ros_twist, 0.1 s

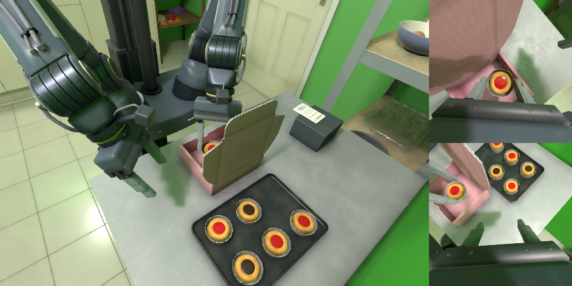R 471 -225 130, 32 34 -88, 73 -69 0, 75. L 455 -54 98, 31 -29 -91, -68 -73 0, 60. Base. Camera 750 -317 524, -51 46 -72, 61 79 7

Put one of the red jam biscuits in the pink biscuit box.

right_twist: {linear: {x: 0.000, y: 0.000, z: 0.000}, angular: {x: 0.00, y: 0.00, z: 0.00}}
right_gripper: {position: 0.075}
left_twist: {linear: {x: 0.049, y: -0.002, z: -0.105}, angular: {x: 0.00, y: 0.00, z: 0.00}}
left_gripper: {position: 0.057}
cmd_vel: {linear: {x: 0.000, y: 0.000}, angular: {z: 0.00}}
